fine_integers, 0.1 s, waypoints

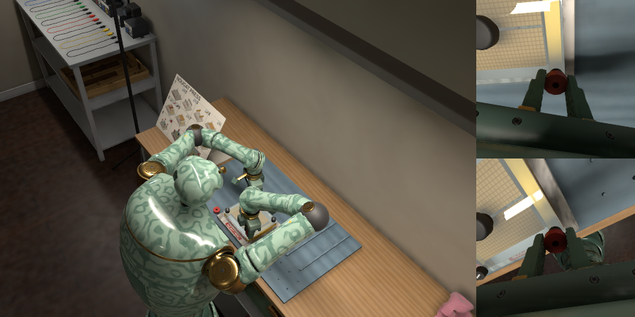R 322 -37 954, 0 0 -100, -28 -96 0, 29. L 449 109 954, 1 0 -100, 30 95 0, 27. Base. Camera -317 -775 2354, 43 55 -71, 80 -59 2
32162,-3676,95358,-31080,4517,-17,2884,44861,10889,95398,4703,30968,-7,2715,0,0,0

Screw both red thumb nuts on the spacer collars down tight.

32213,-3670,95614,-31066,4501,-61,1800,44865,10873,95345,2938,31195,8,3915,-29,-51,2
